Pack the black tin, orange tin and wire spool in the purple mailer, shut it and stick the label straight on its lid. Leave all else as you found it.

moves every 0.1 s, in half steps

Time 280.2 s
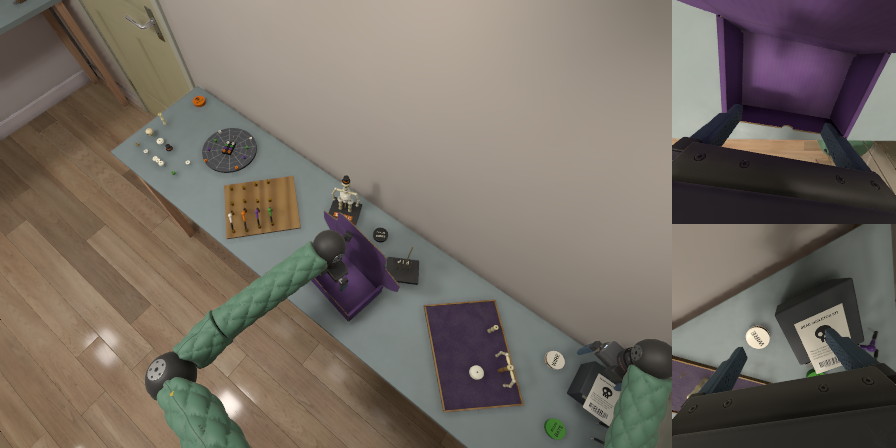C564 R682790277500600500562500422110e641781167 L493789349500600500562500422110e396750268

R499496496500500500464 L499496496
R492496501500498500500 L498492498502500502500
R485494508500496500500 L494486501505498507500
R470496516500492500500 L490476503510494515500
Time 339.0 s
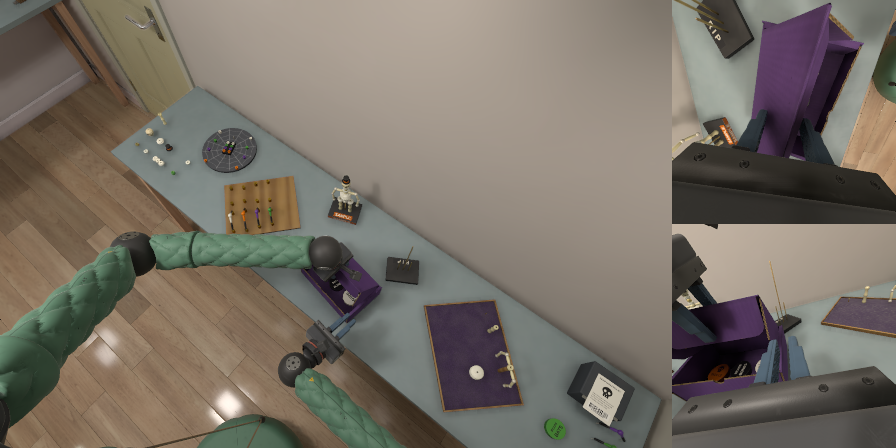C564 R510782311571521567569497427014e557737189 L500783350519597517427525436046e363732341

R574454432491496493500e566442429 L488526487520500479500
R597468437487492490500e571430425 L490528487519500477500
R608484446482490484500e567424427 L493528489519500477500
R615496451480488482500e561420428 L491528491518500482500
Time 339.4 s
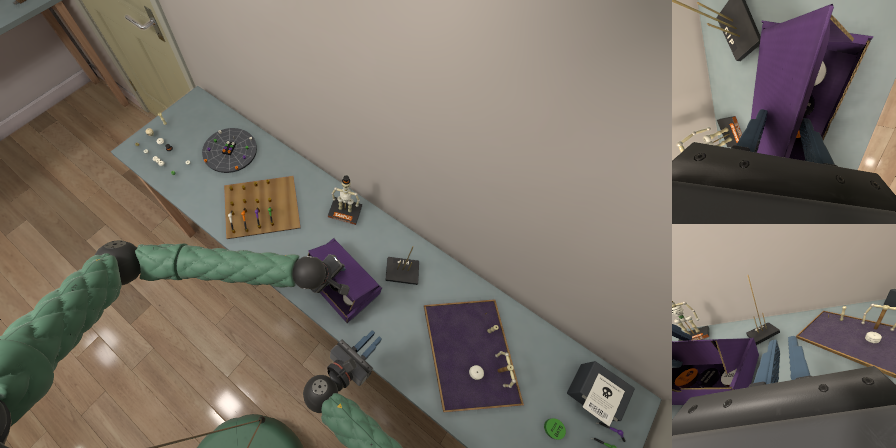C564 R529776298569522569572484432014e571723172 L498788348535589531433546442047e353737337

R619500455478486483500e555418427 L491526493512500484500
R621502452475486481500e547420428 L493520493503500496500
R619502453475486481500e540422432 L493514493491500509500
R617504453475486481500e532426435 L493510493484500516500
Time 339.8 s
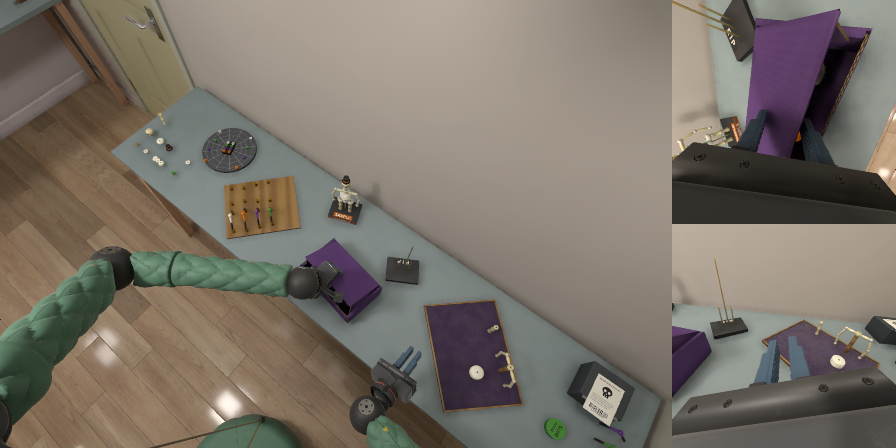C564 R552776288566525571575465443014e582705155 L497792347539585535436552444047e350738335

R615502455475486481500e523434441 L495506495486500516500
R619500453475488481500e521432441 L496502497489500511500
R613500453476488483500e516438448
R615502453475486481500e512444450 L496502499498500502500
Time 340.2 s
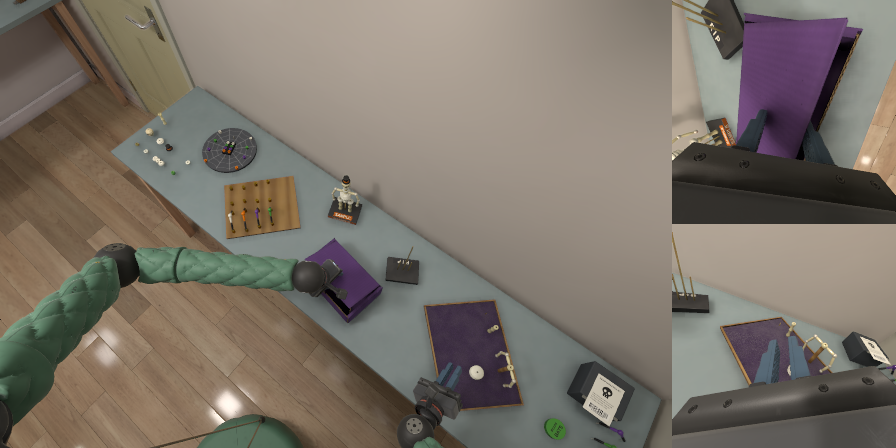C564 R578778278562529573573446459014e586690140 L496793346531591527432542440047e352737336

R615502453475486481500e509450457
R617502453475486481500e505454463
R615500453476486483500e504458469
R617502451476488483500e503466475
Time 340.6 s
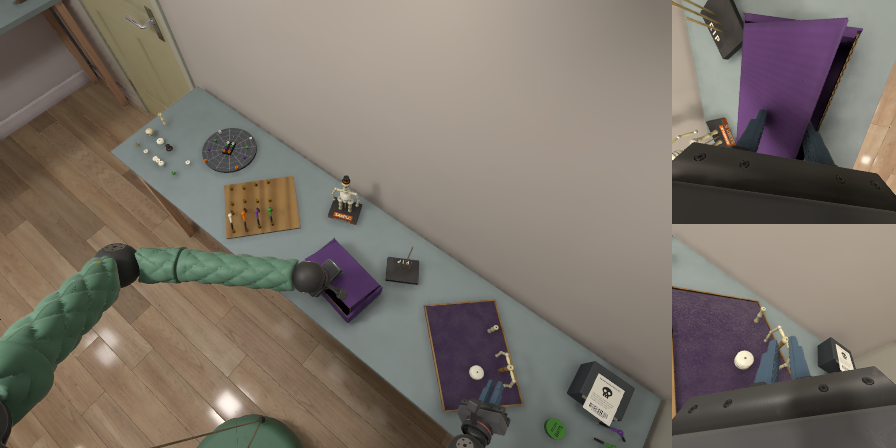C564 R608779267558535573567428481014e588678130 L496793346531591527432541440047e353737336

R617502453475488481500e502474482
R617500453475486481500e503474490 L496500501
R615500453475486481500e503478496
R615500453475486481500e502488500
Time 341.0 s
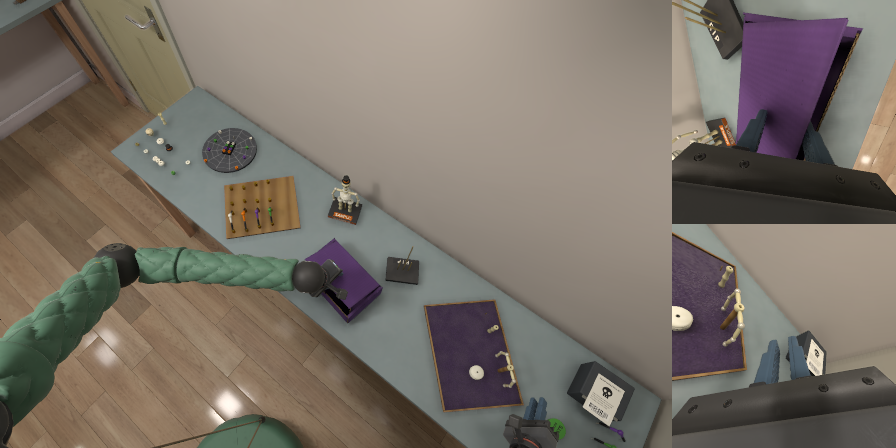C564 R631780257556540572558419499014e588672124 L496793346531591527431541440047e352737336

R617500453475486481500e503492506
R615504453475488481500e504496514
R611508456475488481500e505508524
R598514465478488483500e504516530
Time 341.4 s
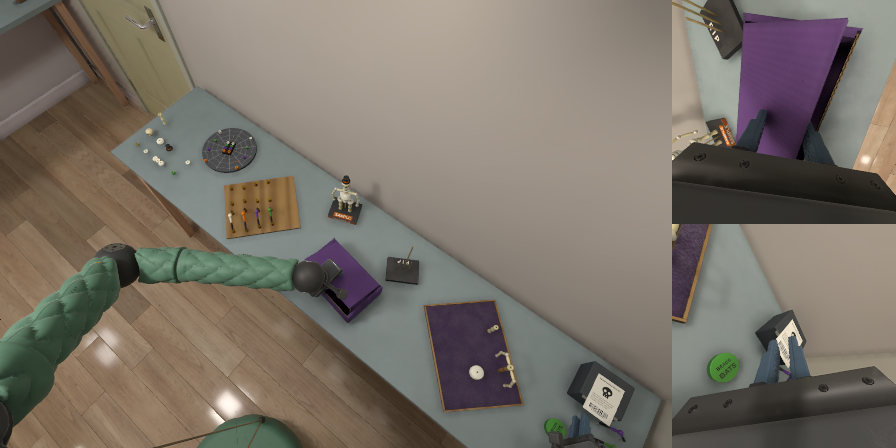C564 R660782246555546570543413523014e588670124 L496793346531591527431541440047e352737336

R579520474478488485500e507524541
R553524487482492486500
R526522497489494489500
R508514501493496495500
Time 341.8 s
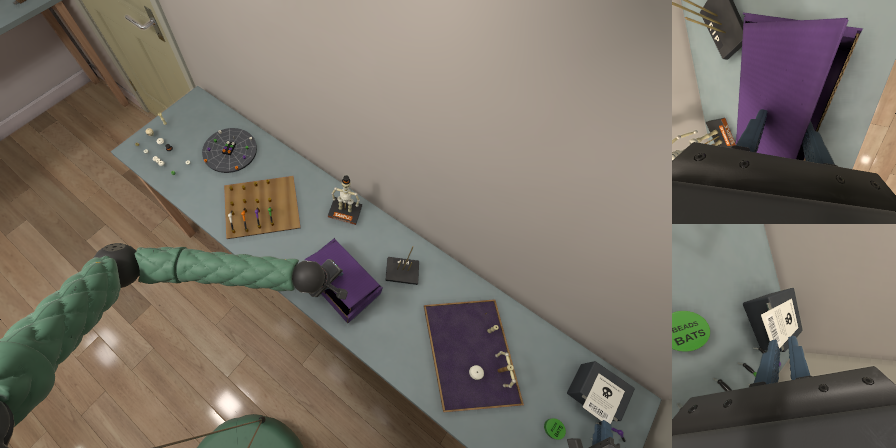C564 R673788243554550568533413537014e588674129 L496793346531591527431541440047e352737337

R500504500
hold
hold
hold
hold
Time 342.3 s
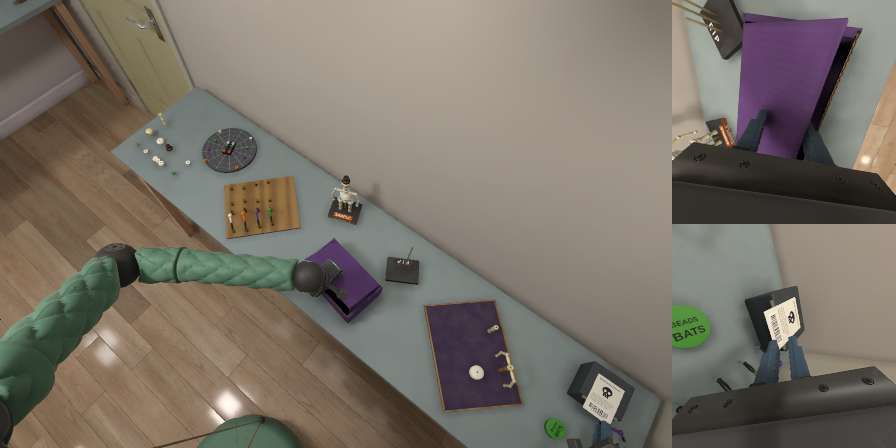C564 R674789242554550567532414539014e589674130 L496793346531591527431541440047e352737336

R494494503
R492492503
R493492505
hold
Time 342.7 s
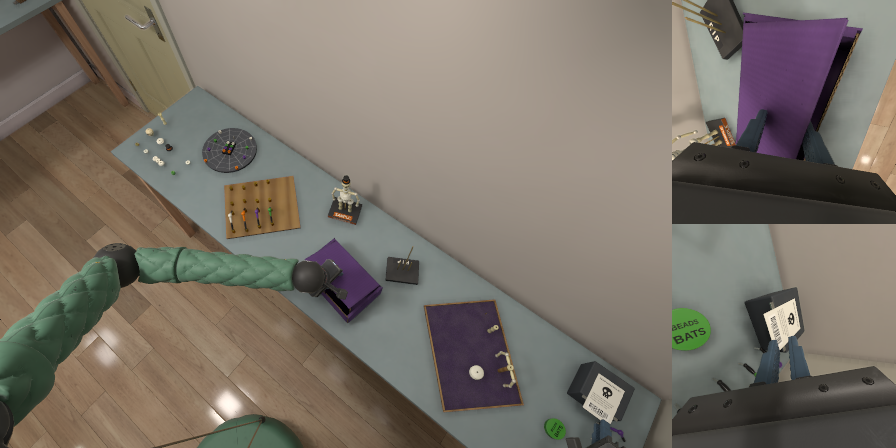C564 R673789243554550567532414539014e589674130 L496793346531591527431541440047e352737336

hold
hold
R496498501500500498526 L494502497495500505523
R498504502 L489502493491500511500
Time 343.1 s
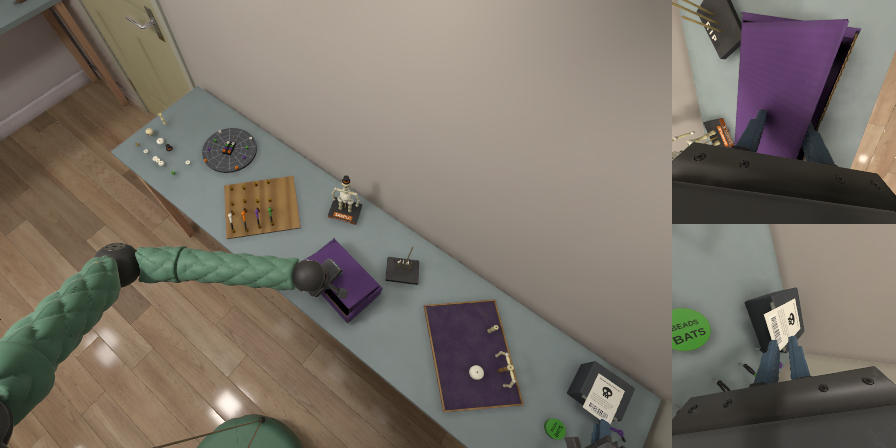C564 R673789243555550567531413539016e589674130 L496793346529592525431539439047e352737337

R501512506 L484504488486500518500
R503520510 L480506484479500525500
R503522510 L480510484477500525500
R503520512 L482520484479500523500
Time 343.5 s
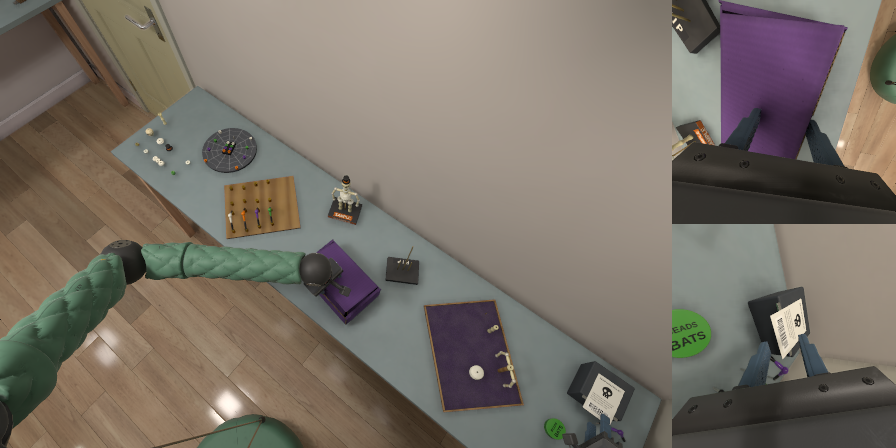C564 R675795245554550567531413539040e588679134 L492795343515598513426519436070e357736338

R508514515 L487524490484500518500
R513506521 L491524493491500511500
R513498523e499522542 L494518497
R513492523e502518544
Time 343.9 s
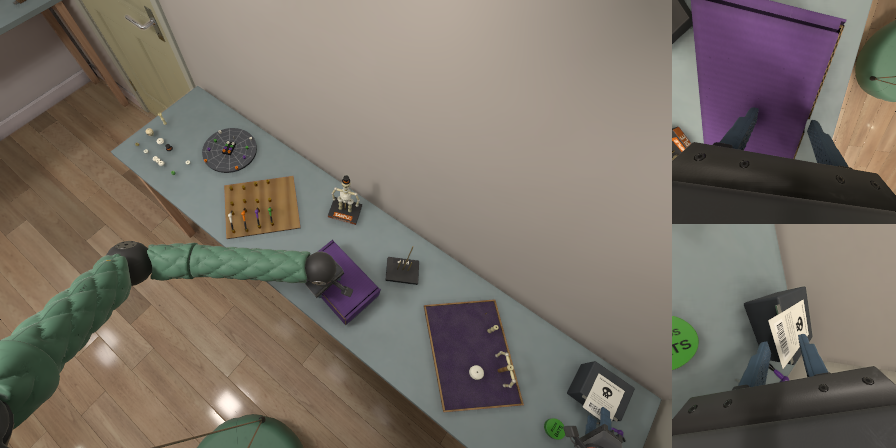C564 R678797249554550567531413539040e588683139 L491799342508599508425511435070e360736338

R508490517 L496484501498500502500
R501492510 L495462505496500502500
R499492504 L493442527496500502500
L489436554497500504500
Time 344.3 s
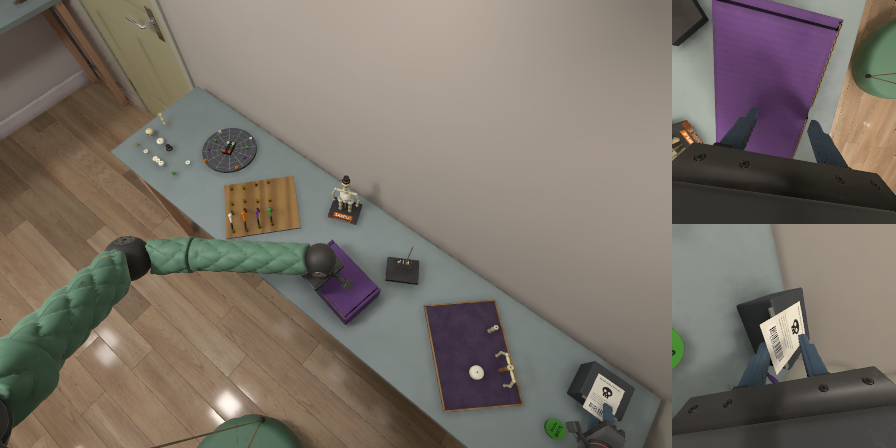C564 R680796252555550567531413539040e589684142 L491791346506600506425509435070e360734340

L480452585495500507500
L475472608495500505500
L472482616495500505500
L472482614495500505500
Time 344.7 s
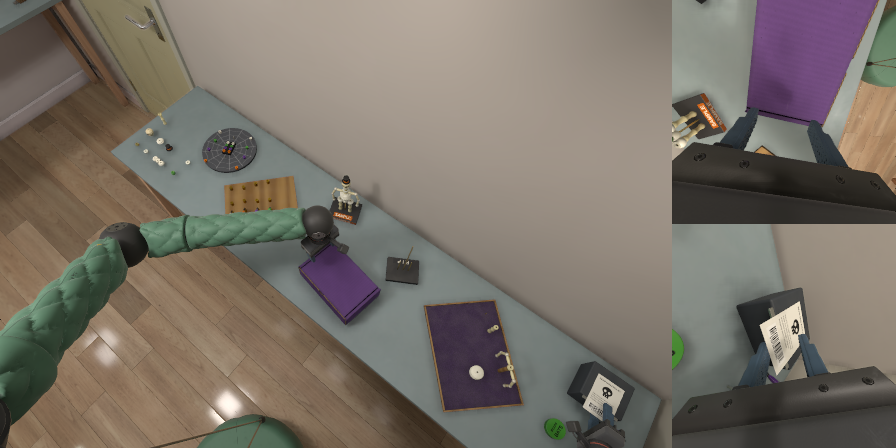C564 R680797252555550567531413539040e589684142 L486785369502600501425502434070e359726346

R494492499 L478488583497500504500
L485490556
L491494525
L495494507500500500500
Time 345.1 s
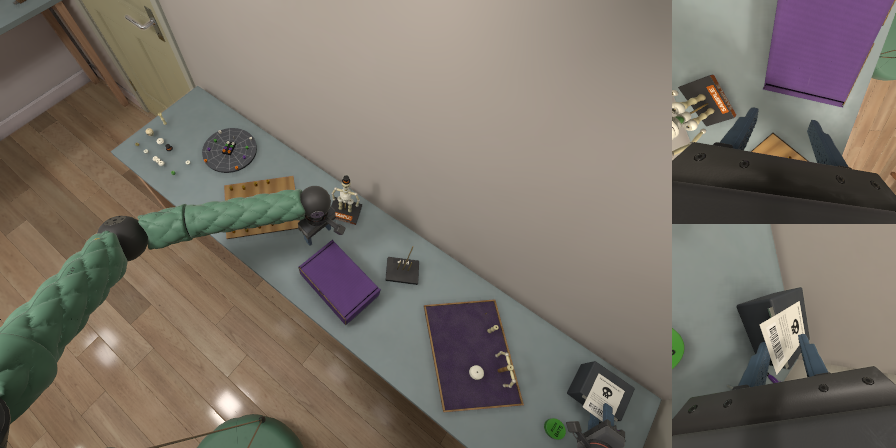C564 R680796252555550567531413539040e589683141 L483784380500600500425500434070e360722349

L498498498
hold
hold
hold
L496498501
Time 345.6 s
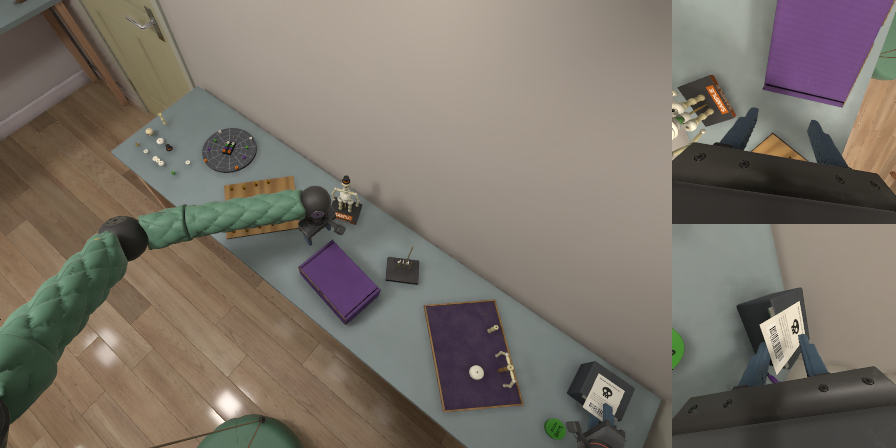C564 R680796252555550567531413539040e589683141 L484784380500600500425500434070e360722349

L496498501
hold
hold
R494494501500500500460
hold
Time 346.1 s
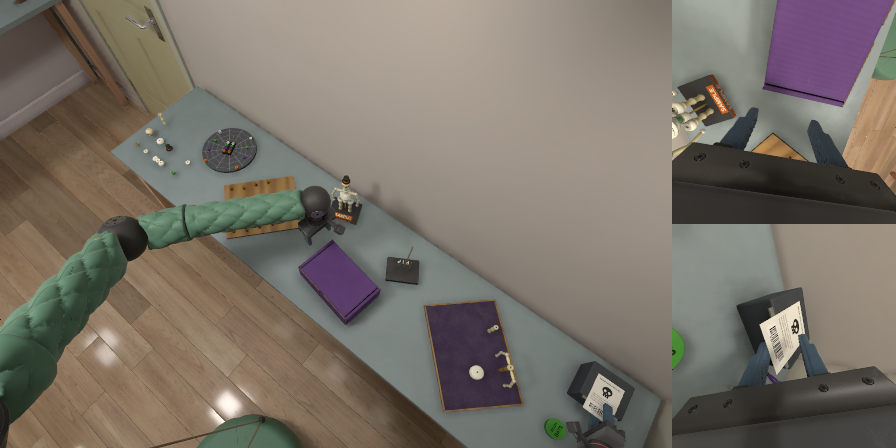C564 R680796252555550567532413539040e589684141 L483784380500600500425500434070e360722349

hold
hold
hold
hold
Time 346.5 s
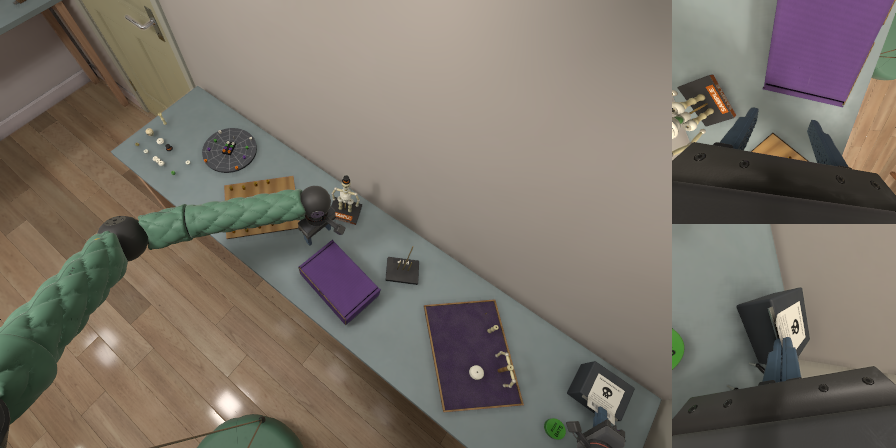C564 R680796252555550567532413539000e589684141 L483784380500600500425500434070e360722349

R494490501
R494484501
R494472501
R494456501
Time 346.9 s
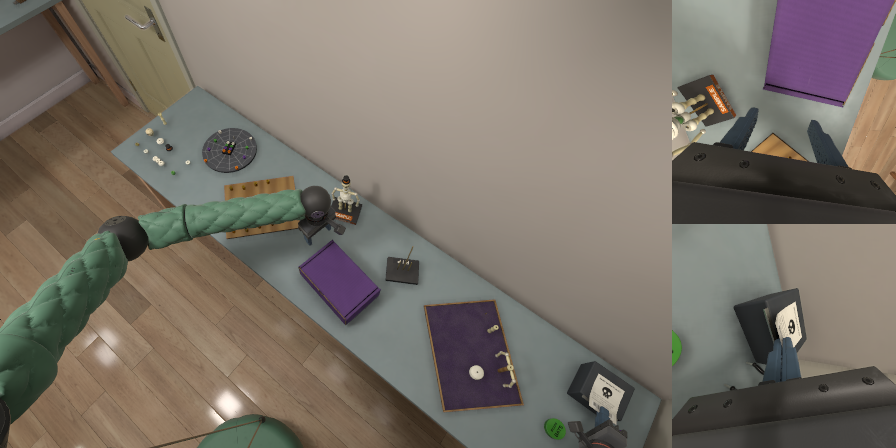C564 R680794252555550567532413539000e589682140 L484784380500600500425500434070e360722349

R494434503
R492414503
R481408508
R458416517500500500500e510444499
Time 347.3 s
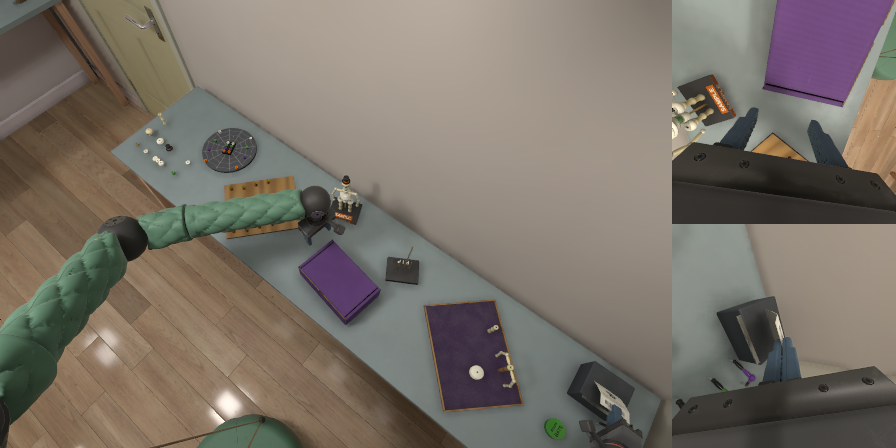C564 R678777253555550567532413539000e591669136 L483784380500600500425500434070e360722349

R431438531500502500500e507456505
R405466544e509468527 L498498500
R388486556500502500500e506486531
R384494559500504500500e504510532
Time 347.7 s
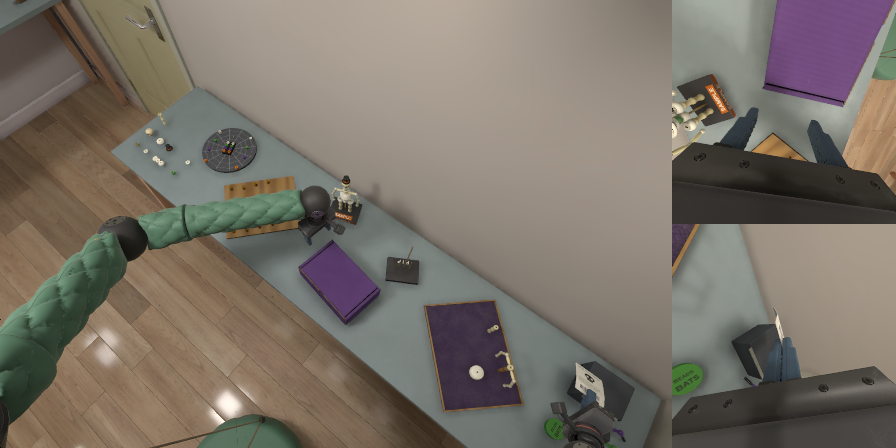C564 R657771263556550566532413538000e592660136 L483784380500600500425500434070e360722348

R377498562500504500500e505518540
R377500560
R381496561500502500500
R380496559500504500500e507510568
